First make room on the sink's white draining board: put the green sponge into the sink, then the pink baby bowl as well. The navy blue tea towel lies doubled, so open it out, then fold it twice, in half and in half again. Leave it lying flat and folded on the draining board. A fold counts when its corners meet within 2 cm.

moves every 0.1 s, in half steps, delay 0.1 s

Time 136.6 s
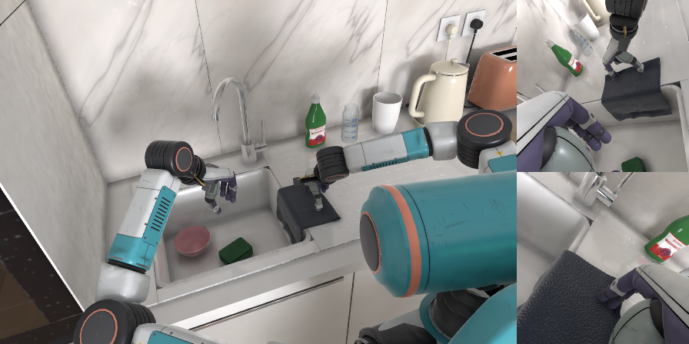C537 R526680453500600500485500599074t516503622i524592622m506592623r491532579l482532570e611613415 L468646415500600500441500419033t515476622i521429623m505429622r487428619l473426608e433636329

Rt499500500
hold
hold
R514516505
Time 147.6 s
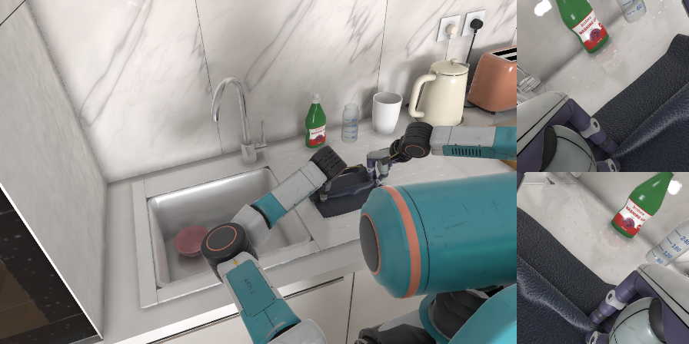C537 R574680469495600497458501591000t515537623i524552621m507552623r492529566l483531558e654618402 L532680454506600500522499402000t516463623i524448620m507449623r492471569l484470561e475645375

R501474508 L498472506t500490496l500499499
R502466506 L498464506m499506497
R502470506 L498470506r500500497
R502478506 L500478506
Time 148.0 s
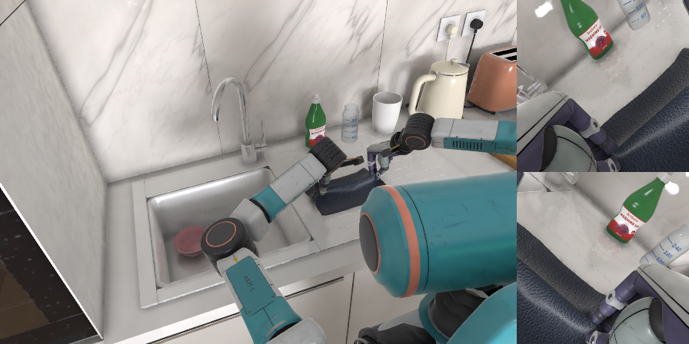C537 R574674470495600497458501591000t515537623i524552621m507553623r492529566l483531558e654616401 L531674455505600500522499402000t516463623i524448620m507449623r492471567l483469559e475642376

R502490504 L500488504r500499498
hold
hold
hold
R499488512 L497488512
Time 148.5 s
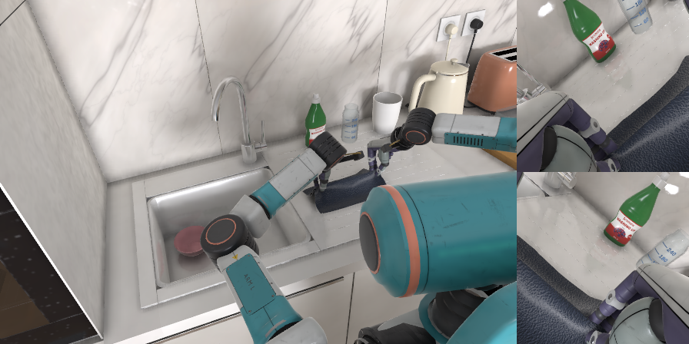C537 R574671470495600496458501591000t516537623i524553621m507553623r492529566l483531558e654615401 L531671455505600500522499402000t516463623i524448620m507449623r492470566l483469559e475641376

R496470522 L494472522
R494462528e477476508 L492464527
R493464532 L491464531
R491466537 L489464537
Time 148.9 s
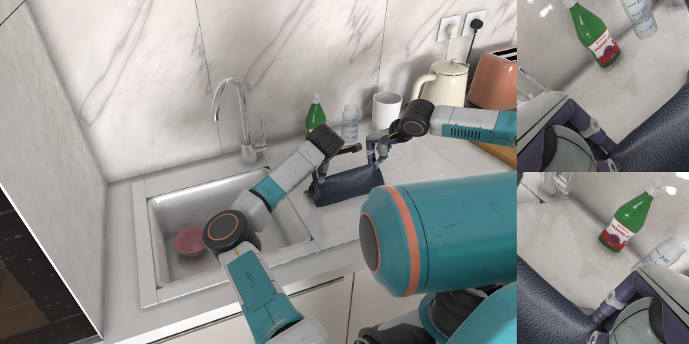C537 R573666473495600496458501591000t516537623i524553621m507553623r492529566l483531558e651613402 L530666459505600500522499402000t516463623i524448620m507449623r492470566l483469559e477637377

R489470541 L489468541
R488476545 L486476545
R488482545 L486482545e516478505
R489488539 L489486539e514480505
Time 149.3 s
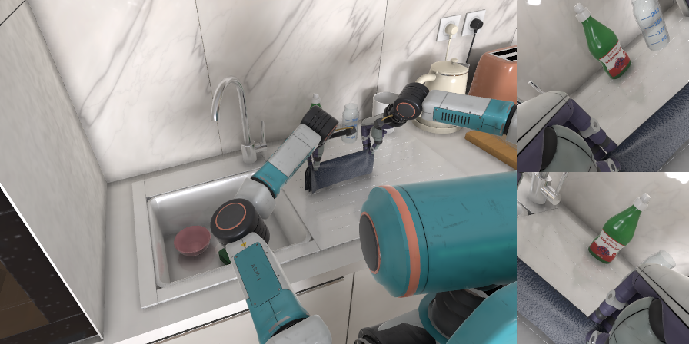C537 R570658481495600496458502591000t516537623i524553621m507553623r492529566l483531558e644610406 L527658467505600500522498402000t516463623i524448620m507449623r492470566l483469559e482633380

R494496530 L491492531e510490503
R499502518 L494498520e500496500
hold
hold
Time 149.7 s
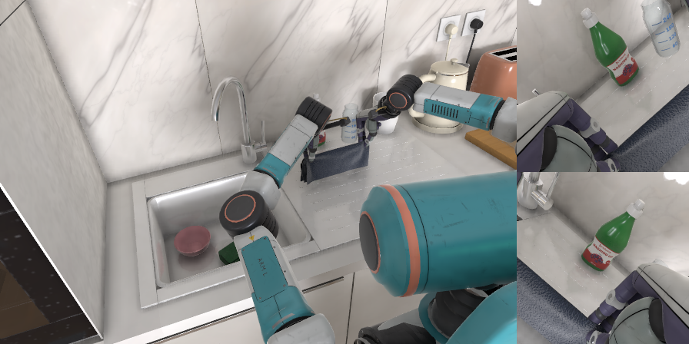C537 R568656487495600496458502591000t516537623i524553621m507553623r492529566l483531558e639610408 L525656473505600500522499402000t516463623i524448620m507449623r492470566l483469559e486629381

hold
hold
hold
hold
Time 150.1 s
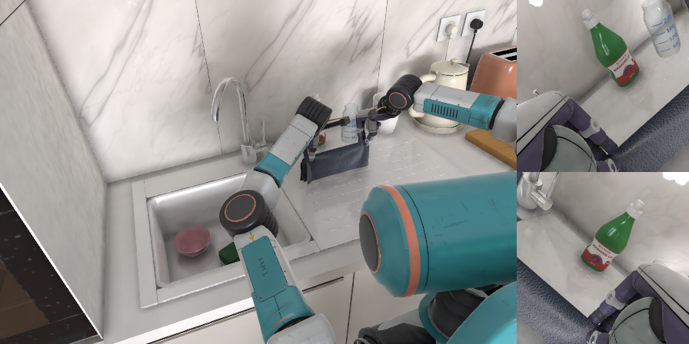C537 R568656487495600496458501591000t516537623i524553621m507553623r492529566l483531558e639610408 L525656473505600500522499402000t516463623i524448620m507449623r492470566l483469559e486629381

hold
hold
hold
hold
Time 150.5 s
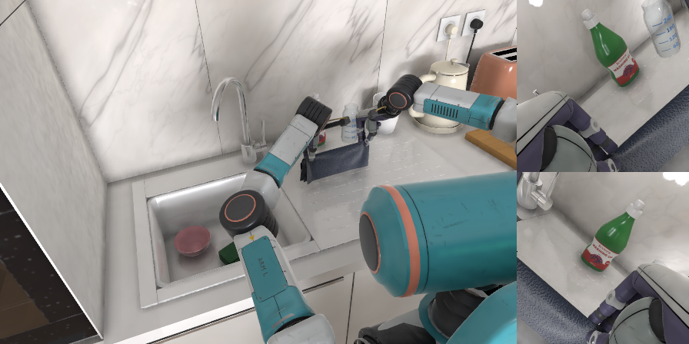C537 R568656487495600496458501591000t516537623i524553621m507553623r492529566l483531558e639610408 L525656473505600500522499402000t516463623i524448620m507449623r492470566l483469559e486629381

hold
hold
R504520498502500500500 L502522498502500500500
R507538493504500500500 L505540492504500500500
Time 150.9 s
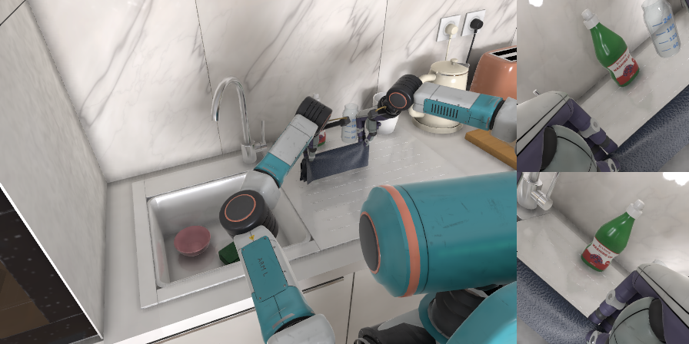C537 R568656487495600496458501591000t516537623i524553621m507553623r492529566l483531558e639610408 L525656473505600500522499402000t516463623i524448620m507449623r492470566l483469559e486629381

R509546485506500502500 L507544485506500500500
R512540477508502503500 L510538477506500502500
R517532465508502503500e542502479 L515530465508500503500
R517522459510500505500e546496474 L515522459510498501500
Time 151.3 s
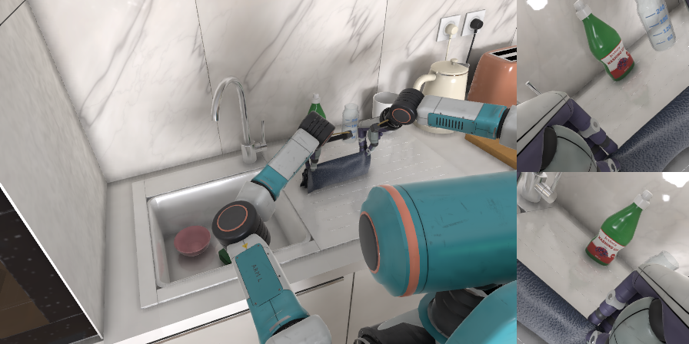C537 R569664484494600501459497591000t516537623i524552621m507553623r492529566l483531558e644613406 L526664469505600504522503403000t516463623i524448620m507449623r492470566l483469559e481635379

R517520457510500505500 L515518457510498501500
R520520455510500505500 L515520457510500503500
R519520457508500505500t500510496 L515520459510500503500e466512479
R517520457506500504500 L515520457508500503500
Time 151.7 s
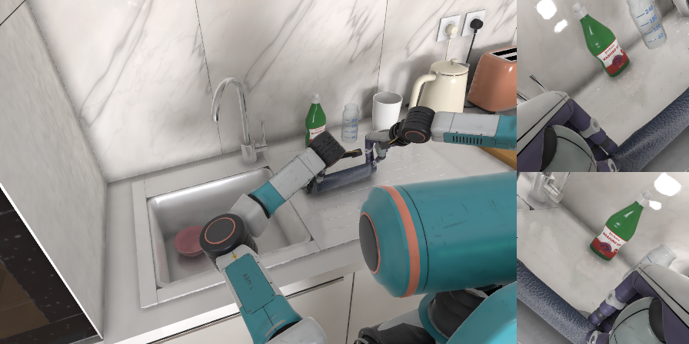C537 R573668474491599509459488590000t516537623i524553621m507553623r492529566l483531558e655614401 L530667460503599513523512403000t516463623i524448620m507449623r492470566l483469559e474640376

R517522457506500504500 L515520457506500502500
R517526457508500505500 L515524459506500502500
R517526459508500505500 L515524461506500502500
R517524459506500502500 L515524461506500500500
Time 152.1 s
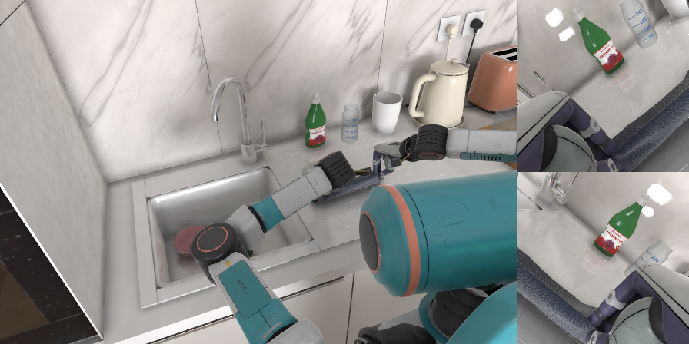C537 R576671465488598515460482590000t516537623i524552621m507553623r492529566l483531558e663618395 L533671450501598519523518404000t516463623i524448620m507449623r492470566l483469559e470644373

R517526459506500502500 L515526461506500500500
R517528461506500502500 L515526463506498502500e485512489
R515524467506500502500 L513522469506498502500
R512518475504500502500 L508518477504500502500
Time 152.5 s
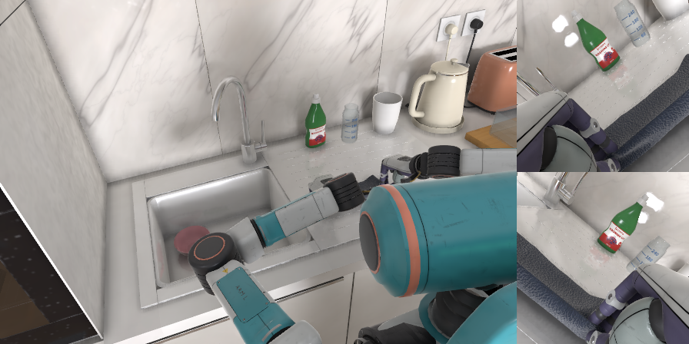C537 R579676456486597520460476589000t516537623i524553621m507553623r492529566l483531558e670623389 L536676441500597524523523406000t516463623i524448620m507449623r492470566l483469559e468648371

R507512487 L503512488502500500500
L502506498
hold
hold
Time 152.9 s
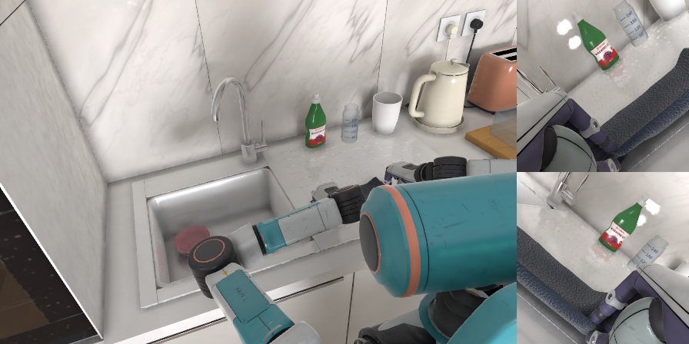C537 R580678452485596522460474588000t516537623i524553621m507553623r492529566l483531558e673625387 L537678437500596527523526406000t516463623i524448620m507449623r492470566l483469559e468649370

hold
Rt500506498i499500500m499499499r499500501l500500502 Lt500494498i499500500m500500499r499500502l501500503
Rt500497499i500508502m499508500r499501505l500500505 Lt499503499i500492502m500491500r499501506l500500504
Rt499491499i500513502m499514499r499501506l500501507 Lt499509499i500486502m500485499r499500505l500499507
Rt499490500i500513502m500513500l500501506 Lt499510500i500487502m499486500r500500506l500500505
